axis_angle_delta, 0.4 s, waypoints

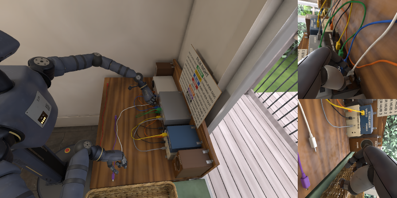R 457 -206 96, 31 -55 -77, 89 46 3, 16, tips 15 25 124, 15 69 125, 6 44 74, -10 40 66, -21 39 59. L 690 263 41, 64 -1 -77, 2 100 0, 0, tips 15 -36 125, 16 -58 126, 6 -45 63, -10 -43 56, -22 -42 51. Base. Camera 501 -439 870, 14 66 -74, 99 -12 9

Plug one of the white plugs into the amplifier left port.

right thumb: 0.0 0.0 0.1; index: 0.0 0.0 0.0; middle: 0.0 0.0 0.0; ring: 0.0 0.0 0.0; little: 0.0 0.0 0.0
left position: 0.8 0.1 0.1; rotation: -0.14 -0.94 0.32 0.1; gripper: 0.0; thumb: 0.2 -2.1 -0.8; index: 0.4 2.0 -0.8; middle: 0.0 0.0 0.0; ring: 0.0 0.0 0.0; little: 0.1 0.0 0.0
base: 0.0 0.0 0.0
